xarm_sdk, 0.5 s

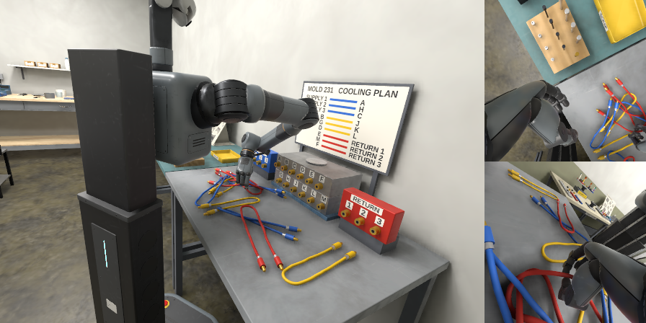R 389 -143 850, -2 -1 -100, -97 -25 2, 0, tips 18 35 106, 24 52 107, 6 44 65, -13 41 58. L 414 249 1057, -33 -80 -50, -20 -45 87, 48, tips 17 -15 123, 26 -79 124, 6 -79 124, -15 -79 121. Base. Camera -492 -557 1279, 85 43 -30, 47 -88 8
right.set_servo_cartesian([389.1, -143.2, 849.7, 178.8, -0.1, -75.6])
right.set_gripper_position(0)
right.move_thumb(17.5, 35.4, 106.1)
right.move_index(24.4, 52.2, 107.1)
right.move_middle(5.6, 44.1, 65.0)
right.move_ring(-13.3, 40.9, 58.2)
left.set_servo_cartesian([414.3, 249.3, 1057.4, 119.7, -0.3, -22.8])
left.set_gripper_position(421)
left.move_thumb(17.2, -14.9, 123.2)
left.move_index(26.5, -79.0, 124.3)
left.move_middle(5.6, -79.0, 124.3)
left.move_ring(-15.5, -79.4, 121.1)
base.move(0.0, 0.0, 0.0)

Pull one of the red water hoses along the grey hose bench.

right.set_servo_cartesian([389.1, -137.3, 907.4, 175.1, -0.2, -81.9])
right.move_thumb(20.4, 55.6, 96.4)
right.move_index(23.4, 35.3, 95.7)
right.move_middle(5.6, 45.1, 63.0)
right.move_ring(-13.3, 41.7, 56.6)
left.set_servo_cartesian([414.2, 249.3, 1057.4, 119.7, -0.3, -22.8])
left.set_gripper_position(422)
left.move_thumb(16.7, -14.7, 123.4)
left.move_index(26.3, -79.3, 124.4)
left.move_middle(5.6, -78.1, 123.9)
left.move_ring(-15.9, -79.1, 121.1)
base.move(0.1, 0.0, 0.0)
